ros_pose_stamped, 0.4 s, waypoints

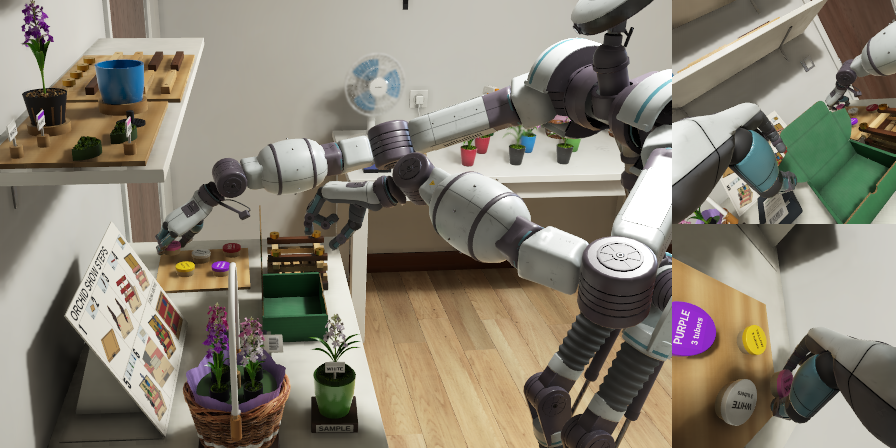R 1017 -503 53, 29 -51 -81, 87 50 0, 27, tips 21 26 153, 22 93 155, 8 54 93. L 738 -1 266, 37 -21 -90, -78 45 -43, 23, tips 22 -28 154, 22 -88 154, 9 -54 93. Base. Camera 1151 1483 936, -26 -88 -39, -96 28 1
right_pose: {position: {x: 1.0172, y: -0.5025, z: 0.0532}, orientation: {x: 0.477, y: 0.824, z: -0.155, w: 0.263}}
right_gripper: {position: 0.0271}
right_thumb: {thumb_x: 0.0215, thumb_y: 0.0259, thumb_z: 0.1532}
right_index: {index_x: 0.0218, index_y: 0.0927, index_z: 0.1547}
right_middle: {middle_x: 0.0083, middle_y: 0.0540, middle_z: 0.0927}
left_pose: {position: {x: 0.7379, y: -0.0007, z: 0.2660}, orientation: {x: -0.487, y: 0.845, z: -0.190, w: 0.109}}
left_gripper: {position: 0.0229}
left_thumb: {thumb_x: 0.0216, thumb_y: -0.0278, thumb_z: 0.1535}
left_index: {index_x: 0.0225, index_y: -0.0879, index_z: 0.1544}
left_middle: {middle_x: 0.0088, middle_y: -0.0545, middle_z: 0.0931}
base: {forward: 0.0000, left: 0.0000, turn_left: 0.000}

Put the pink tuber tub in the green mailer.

right_pose: {position: {x: 0.9308, y: -0.4582, z: 0.1004}, orientation: {x: 0.469, y: 0.830, z: -0.152, w: 0.262}}
right_gripper: {position: 0.0101}
right_thumb: {thumb_x: 0.0215, thumb_y: 0.0347, thumb_z: 0.1520}
right_index: {index_x: 0.0228, index_y: 0.0824, index_z: 0.1537}
right_middle: {middle_x: 0.0083, middle_y: 0.0534, middle_z: 0.0877}
left_pose: {position: {x: 0.7375, y: -0.0010, z: 0.2658}, orientation: {x: -0.487, y: 0.845, z: -0.190, w: 0.110}}
left_gripper: {position: 0.0231}
left_thumb: {thumb_x: 0.0217, thumb_y: -0.0278, thumb_z: 0.1536}
left_index: {index_x: 0.0223, index_y: -0.0881, index_z: 0.1544}
left_middle: {middle_x: 0.0088, middle_y: -0.0545, middle_z: 0.0932}
base: {forward: 0.0001, left: 0.0001, turn_left: 0.000}
